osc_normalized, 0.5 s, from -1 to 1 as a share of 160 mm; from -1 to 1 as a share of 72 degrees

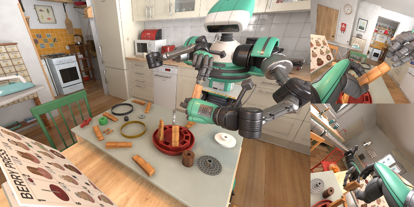R 455 87 415, 58 11 -81, 60 62 51, 40, tips 15 19 125, 24 74 126, 7 74 126, -10 40 66, -21 39 60. L 530 107 325, -61 -62 -50, -55 78 -29, 23, tips 15 -26 124, 24 -64 125, 7 -64 125, -10 -43 56, -22 -42 51. Base. Camera 978 359 595, -62 -64 -45, -71 71 -3

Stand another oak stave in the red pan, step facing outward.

[0.046, 0.027, -0.065, 0.000, 0.007, -0.014, 0.44, 0.000, 0.040, 0.000, 0.000, -0.053, 0.000, 0.000, -0.050, 0.000, 0.000, 0.000, 0.000, 0.000, 0.000, 0.000, 0.000, 0.000, 0.000, 0.000, 0.000, 0.000, 0.83, 0.001, 0.015, 0.003, 0.004, -0.007, 0.000, 0.000, 0.000, 0.000, 0.000, 0.000, 0.000, 0.000, 0.000, 0.000, 0.000, 0.000, 0.000]
